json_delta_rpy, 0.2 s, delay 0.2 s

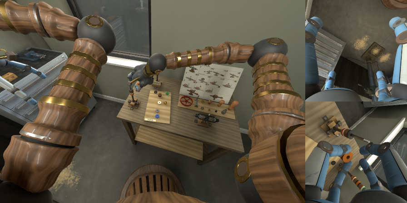R 676 37 270, 49 40 -77, 87 -21 45, 36, tips 0 -31 179, 25 0 175, 0 25 175, -32 3 178. L 490 532 427, 5 1 -100, -56 -83 -4, 195, tips 0 110 179, 110 0 179, 0 -110 179, -110 0 179. Camera 112 -8 761, 61 -7 -79, -10 -99 0

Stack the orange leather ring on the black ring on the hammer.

{"right": {"position": {"x": 10.1, "y": 23.4, "z": 13.3}, "rotation": {"roll": 0.1, "pitch": -0.1, "yaw": 0.0}, "grip": 0.11}, "left": {"position": {"x": 0.0, "y": 0.6, "z": -0.3}}}
